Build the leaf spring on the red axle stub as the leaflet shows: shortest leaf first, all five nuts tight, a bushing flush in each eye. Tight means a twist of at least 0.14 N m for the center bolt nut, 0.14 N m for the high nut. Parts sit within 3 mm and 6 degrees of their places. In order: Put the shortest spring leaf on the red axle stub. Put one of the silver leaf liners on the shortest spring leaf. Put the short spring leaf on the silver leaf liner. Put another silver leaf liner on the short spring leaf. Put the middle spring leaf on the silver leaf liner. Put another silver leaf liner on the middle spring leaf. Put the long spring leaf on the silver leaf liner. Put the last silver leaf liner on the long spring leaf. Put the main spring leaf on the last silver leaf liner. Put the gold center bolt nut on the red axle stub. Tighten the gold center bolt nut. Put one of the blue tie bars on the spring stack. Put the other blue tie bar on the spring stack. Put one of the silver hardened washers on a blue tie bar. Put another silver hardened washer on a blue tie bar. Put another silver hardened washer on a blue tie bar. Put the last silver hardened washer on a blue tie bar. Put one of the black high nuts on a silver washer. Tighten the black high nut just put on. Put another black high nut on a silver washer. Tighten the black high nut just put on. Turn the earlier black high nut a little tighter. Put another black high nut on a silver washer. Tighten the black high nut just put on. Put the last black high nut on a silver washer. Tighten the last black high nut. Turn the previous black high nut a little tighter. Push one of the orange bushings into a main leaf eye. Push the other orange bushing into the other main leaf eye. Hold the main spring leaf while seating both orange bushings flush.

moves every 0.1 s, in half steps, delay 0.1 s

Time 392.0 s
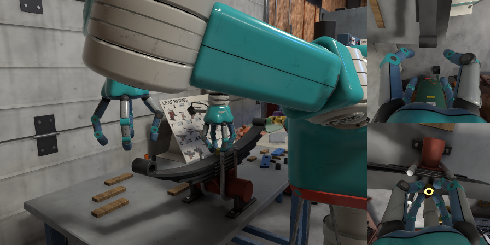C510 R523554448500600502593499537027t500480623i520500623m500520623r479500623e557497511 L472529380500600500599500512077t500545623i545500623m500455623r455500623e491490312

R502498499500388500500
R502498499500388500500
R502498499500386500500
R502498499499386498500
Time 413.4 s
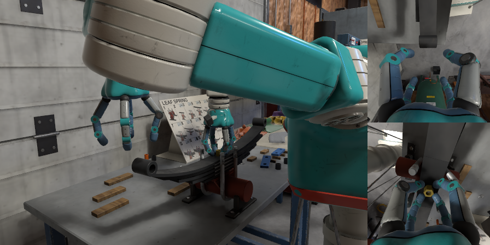C510 R523556448500600501456499590027t500480623i520500623m500520623r480500623e557501511 L472529380500600500599500512077t500545623i545500623m500455623r455500623e491490312

R502496499502390499500
R502496499500390500500
R502496499499390498500
R500496500499390498500
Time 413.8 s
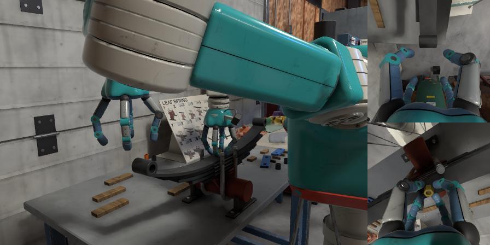C510 R523556448500600502403499525027t500480623i520500623m500520623r480500623e557502511 L472529380500600500599500512077t500545623i545500623m500455623r455500623e491490312

R502496499500388500500
R502496499500388500500
R502496499500396500500
R502498499500436500500
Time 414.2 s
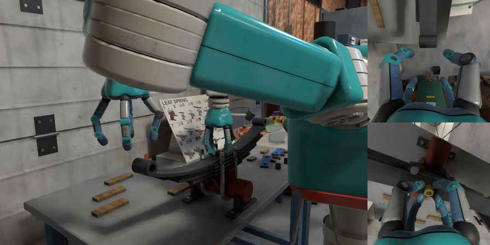C510 R523556448500600501417501444027t500480623i520500623m500520623r480500623e557502511 L472529380500600500599500512077t500545623i545500623m500455623r455500623e491490312

R502498499500478500500
hold
R502496499500500500500
hold
Rt500504500i497500500m500496500r504500500
R502496499500502500500t500505500i496500500m500495500
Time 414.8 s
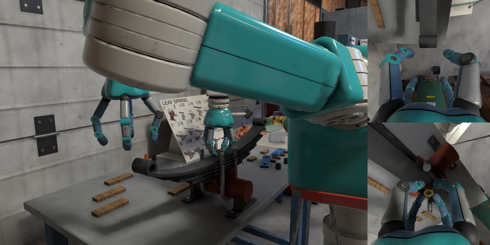C510 R523556448500600501436501423027t500480623i520500623m500520623r480500623e557502511 L472529380500600500599500512077t500545623i545500623m500455623r455500623e491490312

R502496499500506500500t500505500i496500500m500495500r505500500
R500496500500514500500t500505500i496500500m500495500r505500500
R500496500500528500500t500505500i496500500m500495500r505500500
R503496500501564502500t500500499i495500500m500494500r505500500
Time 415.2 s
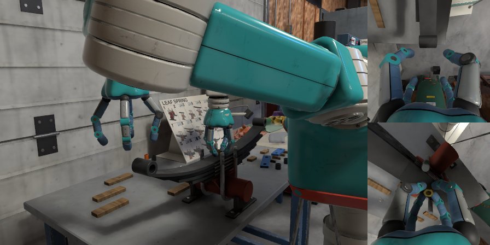C510 R523556448500600501432501427017t500485623i516500623m500515623r484500623e557502511 L472529380500600500599500512077t500545623i545500623m500455623r455500623e491490312

R502498499501600502500t500500499i497500500m500499499r501500500
R502498499500614500500t500511495i488500494m500486492r513500493
R502498499500616500500t500520489i476500484m500474482r525500483
R502496499500616500500t500526483i469500475m500467474r533500474
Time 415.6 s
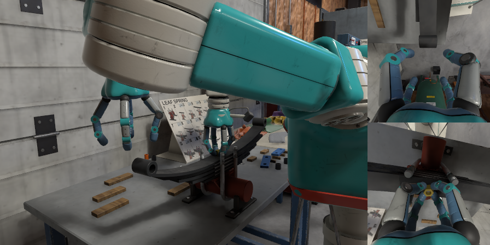C510 R523556448500600501401500484014t500486623i514500623m500513623r486500624e557502511 L472529380500600500599500512077t500545623i545500623m500455623r455500623e491490312

R502496499500618500500i470500476r531500475
R502496499501616502500t500524484i471500477r531500476
R502494499501616502500
R502494499501616502500
